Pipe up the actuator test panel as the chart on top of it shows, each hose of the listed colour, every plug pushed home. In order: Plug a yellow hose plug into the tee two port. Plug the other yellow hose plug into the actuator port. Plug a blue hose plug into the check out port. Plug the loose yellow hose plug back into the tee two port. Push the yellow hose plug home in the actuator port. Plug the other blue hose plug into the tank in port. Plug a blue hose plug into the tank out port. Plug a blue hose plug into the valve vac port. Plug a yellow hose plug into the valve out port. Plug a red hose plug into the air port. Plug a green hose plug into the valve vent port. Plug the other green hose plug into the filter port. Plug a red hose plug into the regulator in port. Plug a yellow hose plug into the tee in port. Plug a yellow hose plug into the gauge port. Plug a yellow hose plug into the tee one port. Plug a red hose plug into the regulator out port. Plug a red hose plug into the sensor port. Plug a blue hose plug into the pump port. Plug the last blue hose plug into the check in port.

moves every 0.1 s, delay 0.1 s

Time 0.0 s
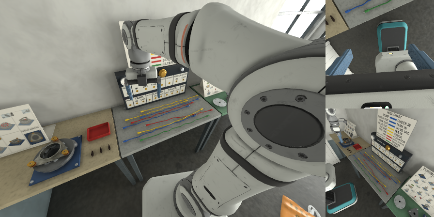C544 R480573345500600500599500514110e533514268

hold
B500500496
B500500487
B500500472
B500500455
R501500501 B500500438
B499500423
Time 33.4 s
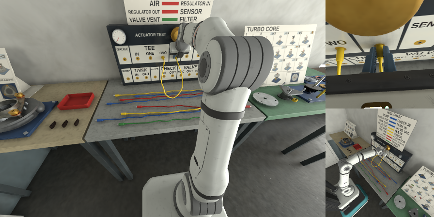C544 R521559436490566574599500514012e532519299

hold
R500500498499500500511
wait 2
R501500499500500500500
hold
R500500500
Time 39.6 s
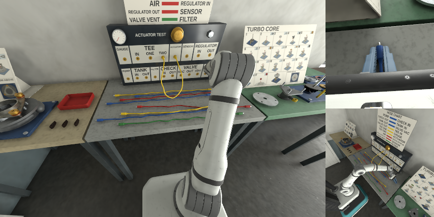C544 R616602415574566511514500401012e549532322

R479470499500488500500
R472475499500483500500
R470483500500481500500
R469490500500481500500
R468492500499481500500
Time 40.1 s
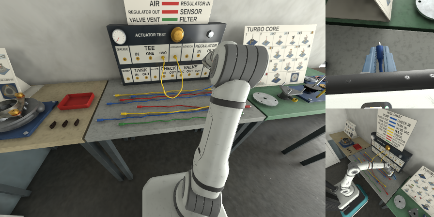C544 R605590415570566527536500407012e544525311

R467494499499480501500
R466496500500480501500
R467497499500480500500
R467498499500480500500
R466499500500480501500
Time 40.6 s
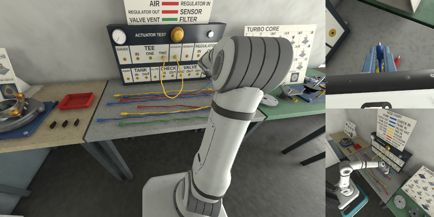C544 R587587414556566550567499425012e539519298

R466499500500481501500
R467500500500481500500
R467499499500480500500
R467499499500480501500
R466499499499480501500
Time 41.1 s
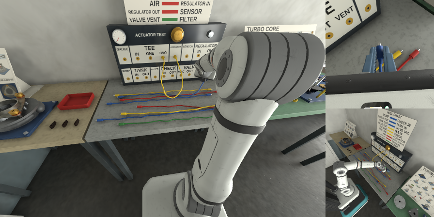C544 R570586414535566566589499454012e536516288

R466500500499480500500
R466500500500480500500
R467499500500480500500
R466500500500480500500
R462500502500480500500
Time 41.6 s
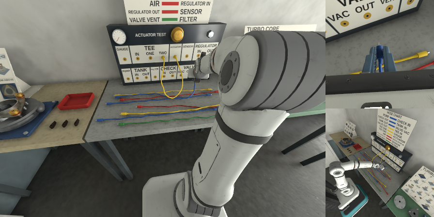C544 R552586414509567574599499488012e535515284

R458500505500481500500
R452501510500487500500
R450504516
R457506524
R469508529500499501500
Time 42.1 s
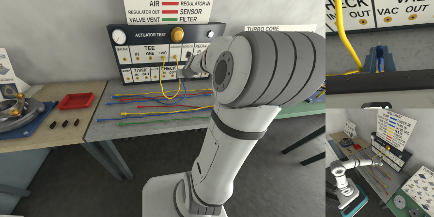C544 R529587418491567574599499513012e533516287

R482507528
R491505522
R497502512
hold
hold
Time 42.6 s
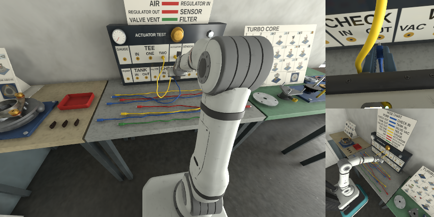C544 R519590430489566574599500514012e531519299

hold
hold
hold
R501503502
R501507505499500500500
R500507506
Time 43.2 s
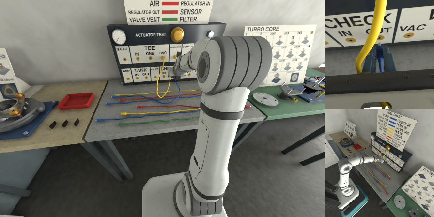C544 R520591431489567574599500514012e531520300

R500505505
R499502506
R499501508
R499501508
R499501507
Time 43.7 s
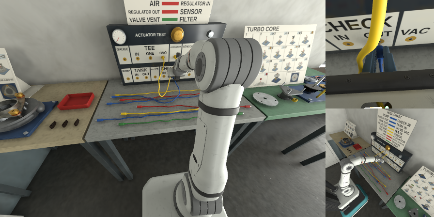C544 R519593434489567574599500514012e531521303

R500501508
R499502510
R499502512
R499502513
hold
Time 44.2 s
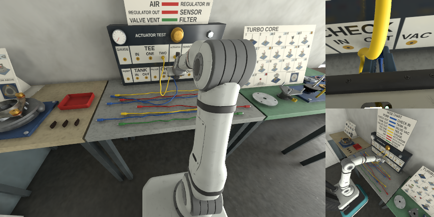C544 R519593437489567573599500515012e531522306

hold
hold
R500502503
R501501499
R501501498
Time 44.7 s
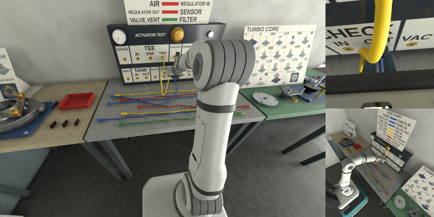C544 R519593437489567574599500515012e531522306

hold
hold
R501501499499500499511
hold
hold
hold
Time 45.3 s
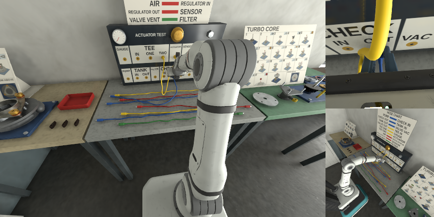C544 R519593436490566574599499515023e531522306

R500500500
hold
hold
hold
R501492492499500500500
R501484484
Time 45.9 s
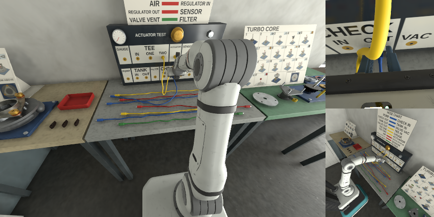C544 R519593436490567574599499515023e531522305

R495476474500499500500
R485475469499496500500
R471479468499490500500
R460486470498484500500
R454493475498481500500
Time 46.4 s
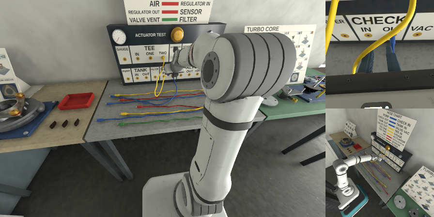C544 R508581420480568571596499528023e530516289

R451496477499481500500
R450500480499481500500
R449501481498481500500
R449502483498480500500
R450502483499480500500
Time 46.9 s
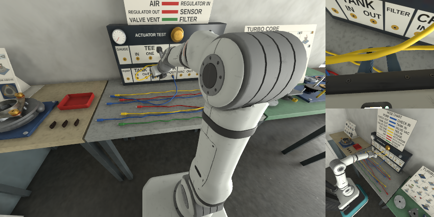C544 R485581410460569560583500556023e529516287

R450502483499481500500
R450501483499481500500
R449502483499480499500
R450503483499480499500
R450503483499481500500
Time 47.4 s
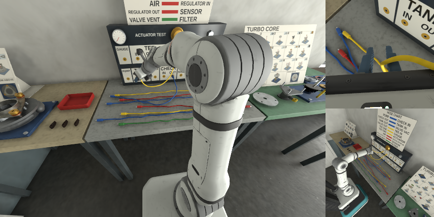C544 R455582400442571539555500584024e523518293

R450505483499481500500
R449508483499481499500
R449512484500481499500
R454517487500485500500
R462520491500489500500
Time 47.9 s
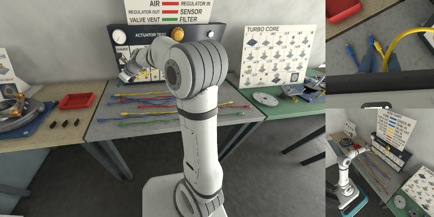C544 R432586393434572519527500596024e516521301

R473521494500494500500
R484519498
R494512500
hold
hold
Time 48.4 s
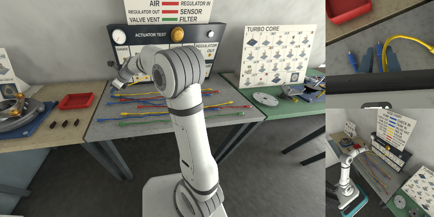C544 R421595391432572514520500598023e509525307

hold
hold
R500499500500500500477
hold
R500500500
hold
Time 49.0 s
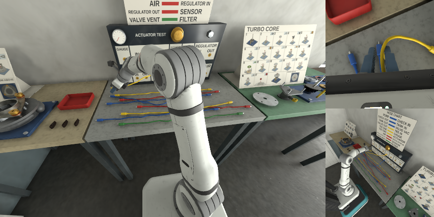C544 R422595391432572514520500598008e509525307

hold
hold
hold
hold
hold
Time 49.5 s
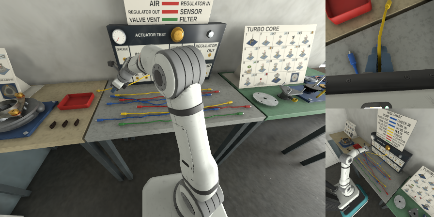C544 R422595391432572514520500598005e509525307

R501490499
R501479498
R502468496
R502466496
R503470497
